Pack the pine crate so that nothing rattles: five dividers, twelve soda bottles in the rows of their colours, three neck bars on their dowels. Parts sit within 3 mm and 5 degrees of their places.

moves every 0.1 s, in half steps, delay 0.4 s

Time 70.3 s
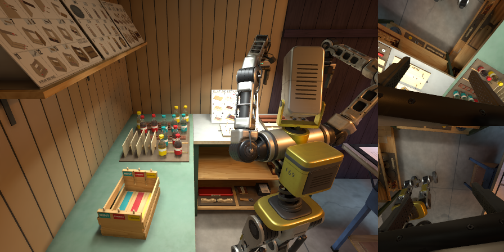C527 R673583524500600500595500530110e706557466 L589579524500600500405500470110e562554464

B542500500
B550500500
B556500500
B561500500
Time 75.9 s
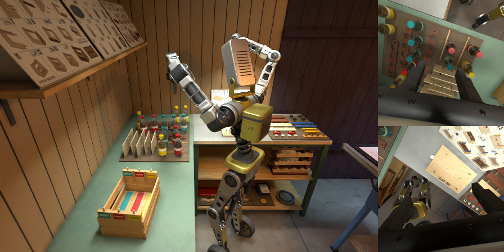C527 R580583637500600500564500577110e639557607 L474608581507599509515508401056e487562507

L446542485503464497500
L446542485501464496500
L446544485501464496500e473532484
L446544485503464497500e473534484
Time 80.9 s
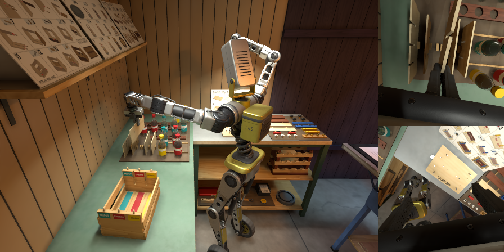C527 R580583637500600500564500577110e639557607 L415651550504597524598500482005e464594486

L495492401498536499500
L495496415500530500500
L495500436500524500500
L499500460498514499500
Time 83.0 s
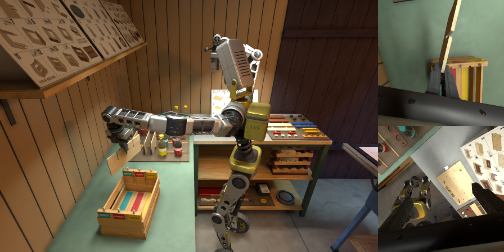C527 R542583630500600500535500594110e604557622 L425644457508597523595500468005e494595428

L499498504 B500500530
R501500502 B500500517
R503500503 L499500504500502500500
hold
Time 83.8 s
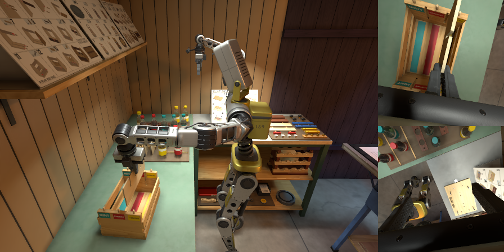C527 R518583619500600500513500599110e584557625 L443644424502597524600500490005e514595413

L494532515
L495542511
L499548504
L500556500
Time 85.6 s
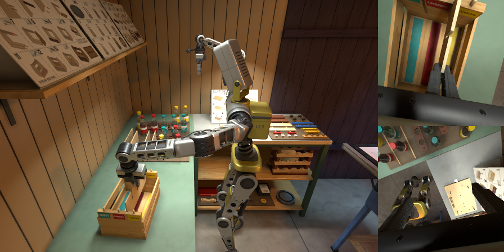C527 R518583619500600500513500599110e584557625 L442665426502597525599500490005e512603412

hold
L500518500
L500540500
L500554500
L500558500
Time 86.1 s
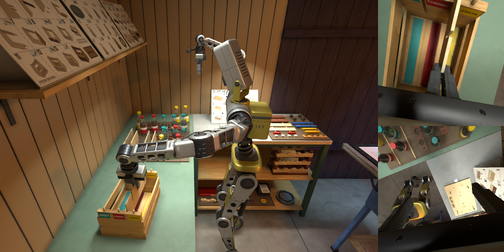C527 R518583619500600500513500599110e584557625 L442667426502597525599500490005e512603412

L500554500e494512507
L500548500
L500536500
L500526500
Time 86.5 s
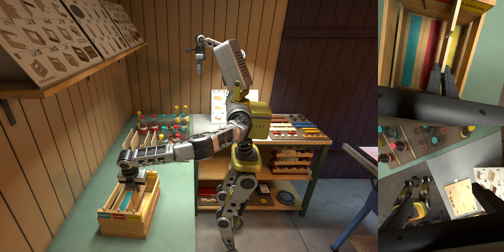C527 R518583619500600500513500599110e584557625 L442676426502597525599500490005e511608413

L500512500
hold
hold
L501506498500500500513
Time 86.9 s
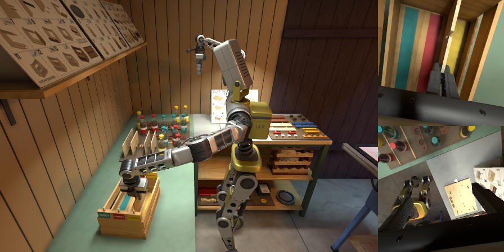C527 R518583619500600500513500599110e584557625 L442686426502597525599500490005e509610414

hold
hold
hold
L502494501
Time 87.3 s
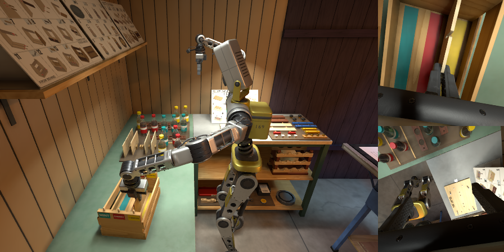C527 R518583619500600500513500599110e584557625 L442686426502597525599500490007e509610414

L500470500
L500444500
L500424500
L500412500
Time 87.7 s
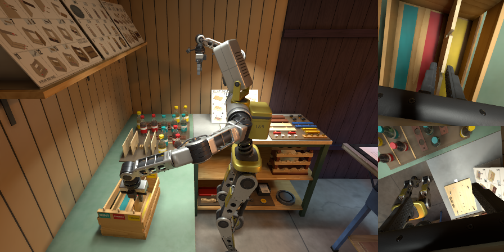C527 R518583619500600500513500599110e584557625 L442687426502597525599500490018e510610414

L500406500
L501408498500498500538
L497430489500486500500
L492456477500474500500
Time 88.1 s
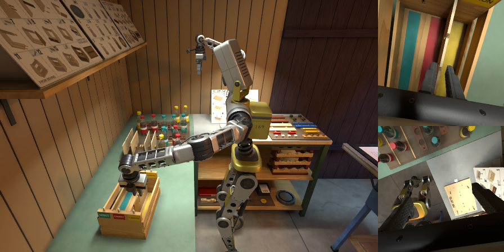C527 R518583619500600500513500599110e584557625 L442673426502597525599501490018e512605412

L488480468500468500500
L487496465499464502500
L487504465499464502500
L487504465499464502500
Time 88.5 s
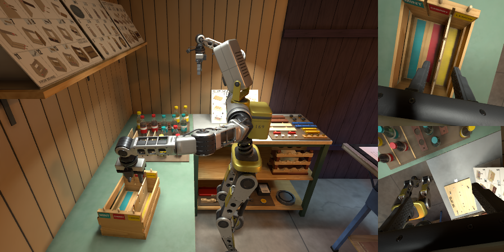C527 R518583619500600500513500599110e584557625 L441655423499597525600501500056e514600411

L489504466498464501500
L489504466498464501500
L487502465499464502500
L488502463499464502500
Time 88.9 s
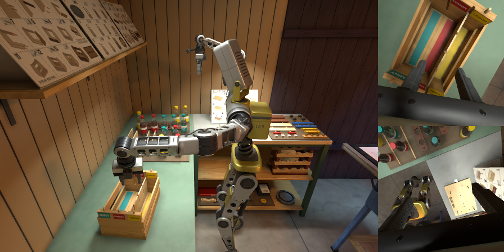C527 R518583619500600500513500599110e584557625 L439654417492597524597502524056e515600410

L490502464499464502500
L489502466499464502500
L489502466499464502500
L488502468499468502500
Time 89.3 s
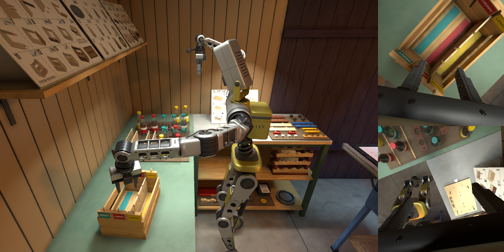C527 R518583619500600500513500599110e584557625 L436655409485597520586503550056e516601410

L491502474498474501500
L494502484498482499500
L498500491500492500500
hold
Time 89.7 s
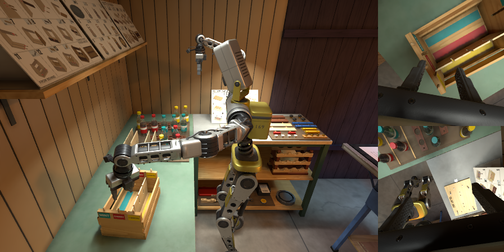C527 R518583619500600500513500599110e584557625 L434656401479597514569504572056e516601410

hold
hold
B500500497
B500500490
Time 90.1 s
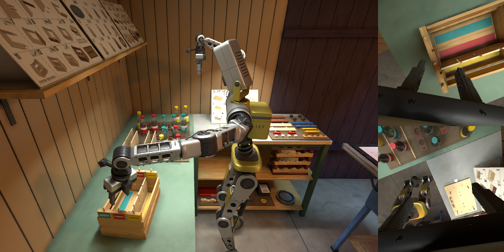C527 R518583619500600500513500599110e584557625 L433656398478597511561505579056e515602410

B500500481
B500500471
R501500502 L498500501 B500500461
L497500503 B500500452
B500500444
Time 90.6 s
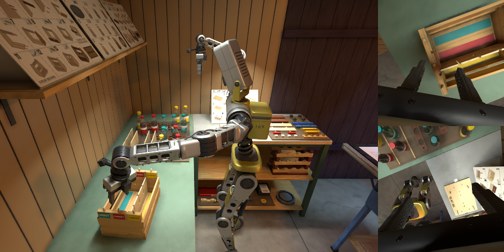C527 R520583620500600500515500599110e587557625 L430656401478597512562505578056e512602412

B500500438
R502500501 B500500433
L500500500 B500500428
L499500502 B500500424
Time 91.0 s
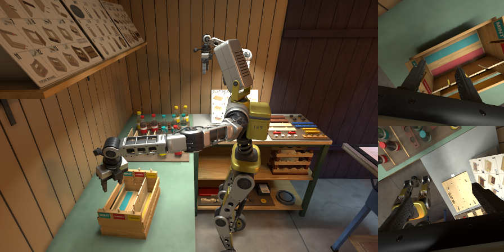C527 R534583627500600500528500596110e602557623 L416656422479597515572505569056e497602424

B500500422
B500500422
B500500423
B500500426
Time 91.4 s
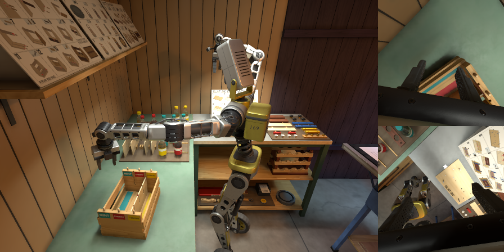C527 R558583635500600500548500588110e624557616 L398656459483597519585505552056e477602445

B500500429
B500500434
B500500440
B500500447
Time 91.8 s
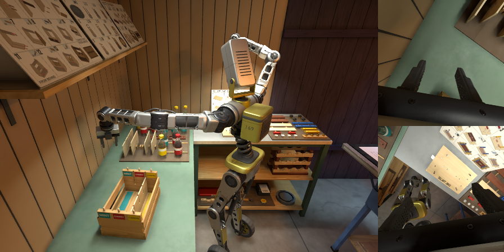C527 R586583637500600500567500574110e646557603 L389656505488597522595505530056e462602472

L499500498 B500500454
R498500499 B500500463
B500500473
L499500498 B500500483
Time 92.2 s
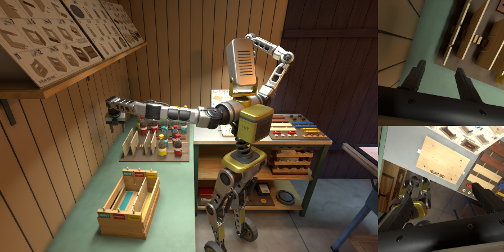C527 R609583634500600500581500559110e660557589 L390656544493597524599505511056e455602495

R498500501 L499500496 B500500493
hold
R498500499
hold
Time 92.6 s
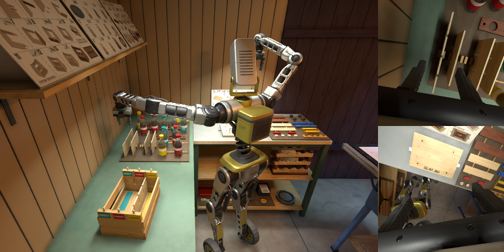C527 R621583630500600500586500550110e666557582 L393656563495597525600505500056e453602506

hold
L501526502500500500468
L501556504
L501578502
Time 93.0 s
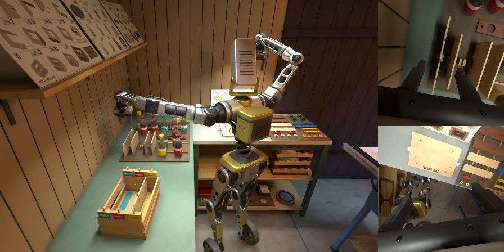C527 R621583630500600500587500550110e665557582 L393656564495597525600505500056e453602506

L501588502
L500590500
L499582502
L500564500
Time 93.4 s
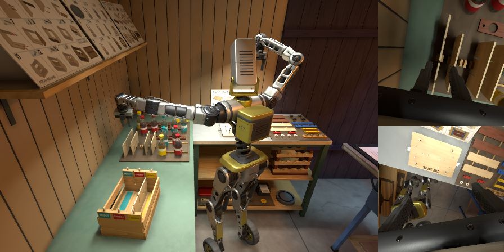C527 R621583630500600500587500550110e665557582 L394664564495597525600505500024e453606506

L500544500
L500522500
L500506500
hold
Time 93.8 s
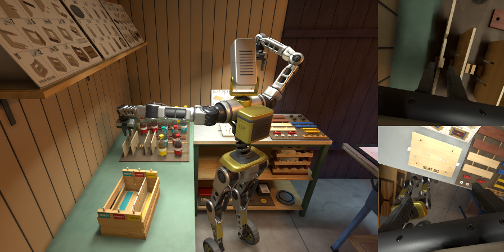C527 R621583630500600500587500550110e666557582 L394683564496597525600505500024e452613509

hold
L500500500500500500476
hold
hold
hold
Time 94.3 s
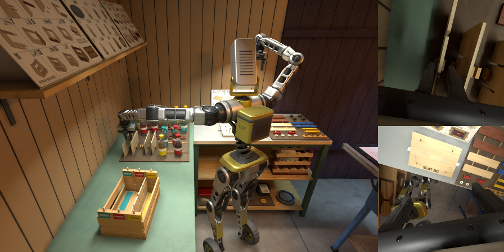C527 R621583630500600500587500550110e666557582 L394687564495597525600505500024e452615510

L500488500
L500466500
L500440500
L501426498
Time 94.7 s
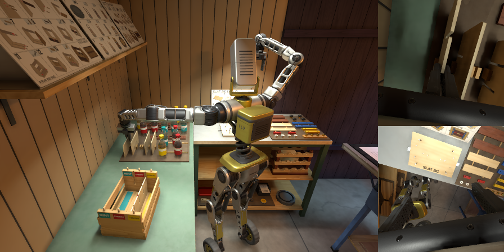C527 R621583630500600500587500550110e665557582 L394687564495597525600505500005e452615510

L501416496500504500500
L504406493500508500500e501458488
L508402488500516500500
L510406478499524498500
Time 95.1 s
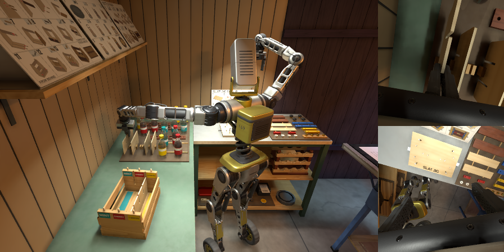C527 R621583630500600500587500550110e665557582 L394676564495597525600505500005e452610507

L513422470499530498500
L513442468499534498500
L514462466499536498500
L514476466499536498500
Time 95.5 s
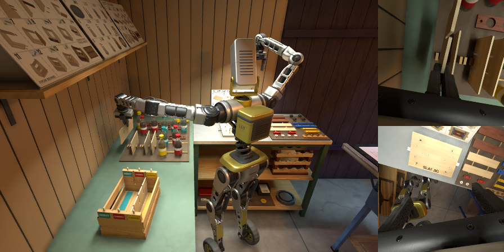C527 R621583630500600500587500550110e666557582 L395655561499597525599505488005e453602504

L513484468499536498500
L514492466499536498500
L514496466499534498500
L515500469499532498500
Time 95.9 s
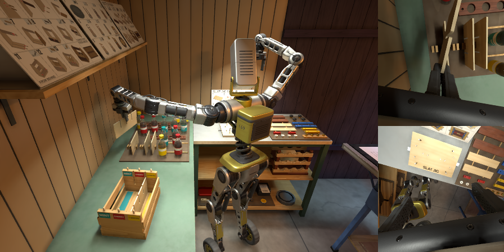C527 R621583630500600500587500550110e666557582 L399645553508597523591503458005e454599500

L512502474499528498500
L508502479499522498500
L506500487499514498500
hold
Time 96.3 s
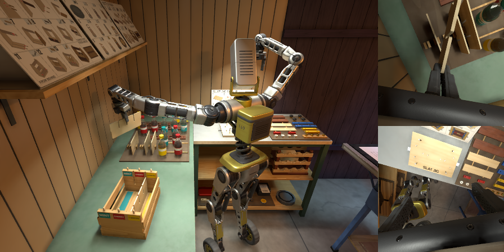C527 R621583630500600500587500550110e666557582 L401644547514597520579501439005e454600497

hold
hold
B500500503
L500500500 B500500512
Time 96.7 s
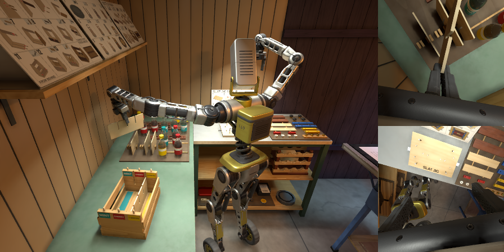C527 R621583630500600500587500550110e666557582 L403644544518597517571500430005e454600497

B500500524
R498500499 L499500498 B500500536
L499500496 B500500547
R498500499 B500500556
B500500564
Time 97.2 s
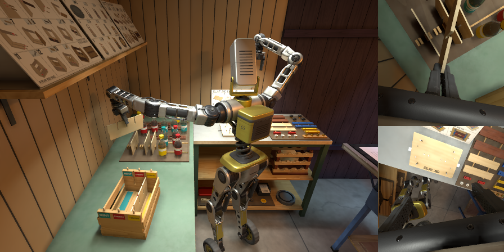C527 R617583632500600500585500553110e663557585 L402644537517597518574499433005e455600492

B500500570
L501500498 B500500573
R500500500 B500500574
B500500574
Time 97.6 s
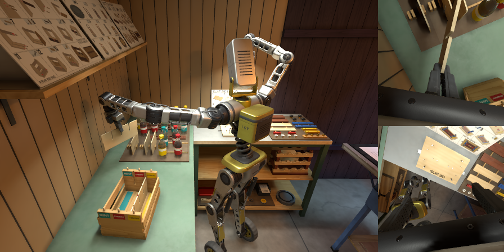C527 R594583636500600500573500569110e651557598 L402644501513597521586500449005e462600471

B500500571
R500500500 B500500566
B500500559
B500500550
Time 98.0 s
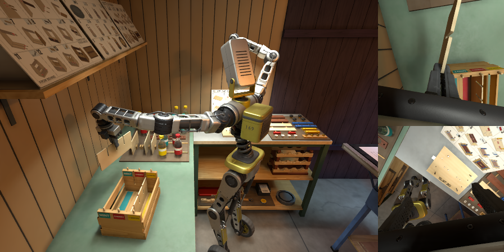C527 R570583637500600500558500582110e631557612 L410644465509597523594500467005e476600445

L499500502 B500500540
B500500529
R501500502 L499498502 B500500516
R503500503 L499498504
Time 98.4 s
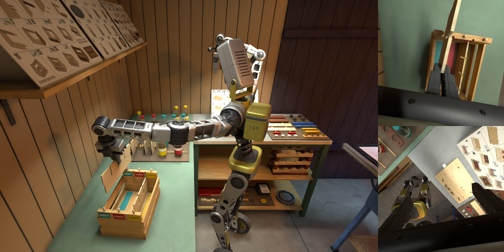C527 R549583633500600500541500591110e614557619 L423644435504597525599500485005e492600426

hold
hold
hold
hold
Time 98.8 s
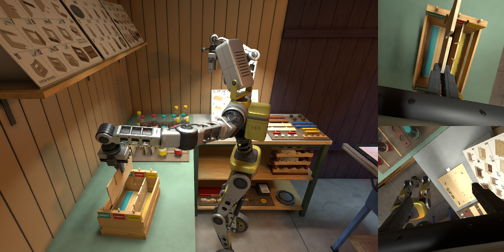C527 R543583631500600500536500593110e608557621 L428644426503597525600500491005e497600422

L496522505
L495548511
L496564507
L498570501
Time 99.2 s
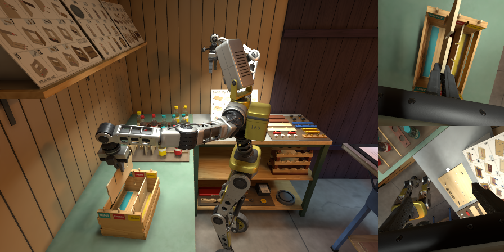C527 R543583631500600500536500593110e608557621 L428644426503597525600499490005e497600422

L500562500
L500548500499502502500
L500526500
L500508500
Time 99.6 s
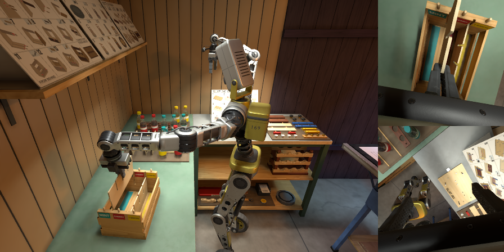C527 R543583631500600500536500593110e608557621 L427659428503597525600499490005e497605421

hold
hold
L500504500
L500508500500498500500
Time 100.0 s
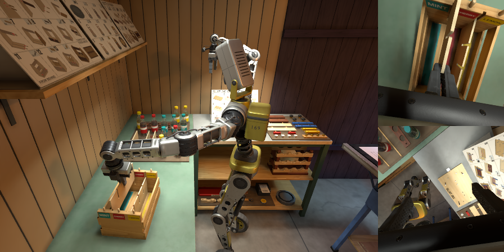C527 R543583631500600500536500593110e608557621 L427664428502597525599500490005e497607420

L500512500
L500512500
hold
hold
hold
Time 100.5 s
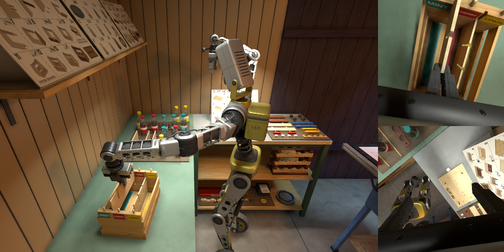C527 R543583631500600500536500593110e608557621 L427666428502597524600500490005e497608420

L500520500
L500540500
L500552500
L500556500
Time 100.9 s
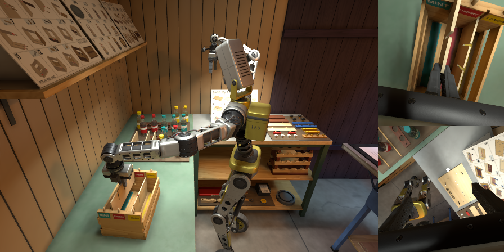C527 R543583631500600500536500593110e608557621 L427667428502597525600500490005e497608420

L500556500
L500548500
L500536500
L500524500
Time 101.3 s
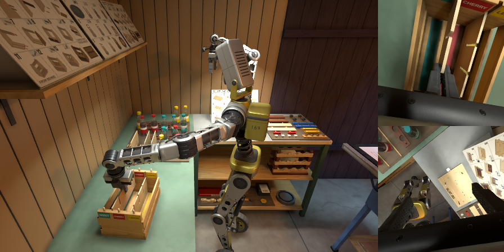C527 R543583631500600500536500593110e608557621 L427679428502597525600500490005e496611421

L500512500
hold
hold
L500506500500500500513
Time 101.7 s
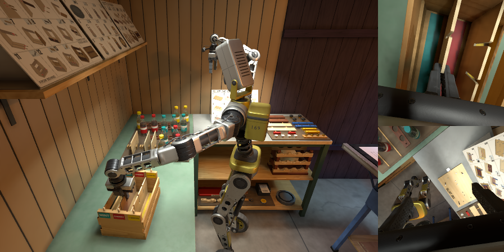C527 R543583631500600500536500593110e608557621 L427686428502597525600500490005e495614422

hold
hold
hold
L500494500
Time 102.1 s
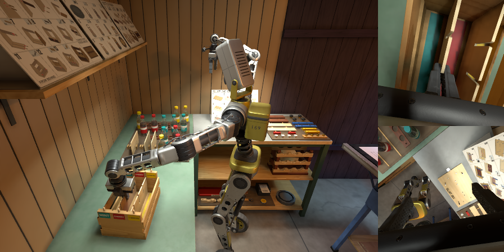C527 R543583631500600500536500593110e608557621 L427686428502597525600500490018e495615422

L500470500
L500442500e506474493
L500420500
L500408500
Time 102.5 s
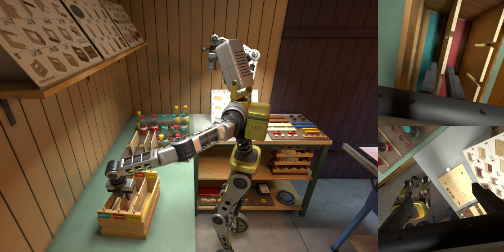C527 R543583631500600500536500593110e608557621 L427686428502597525600500490018e495615422

L502404501
L502408507501500498538
L503432542
L506460581
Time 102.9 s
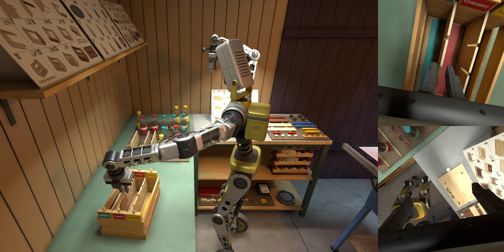C527 R543583631500600500536500593110e608557621 L427670428502597525600500490018e497609420

L509484600500498500500
L509496607e496486505
L509502609500498500500
L510502611
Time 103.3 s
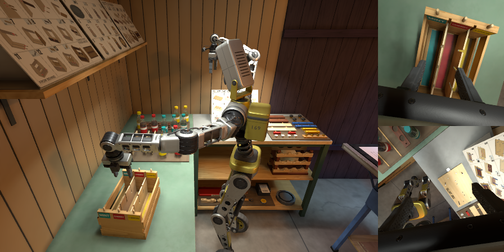C527 R543583631500600500536500593110e608557621 L428655437503597525600500490056e498604420

L510502611500498500500
L509502609
L509502609502498499500
L509500609e471484544
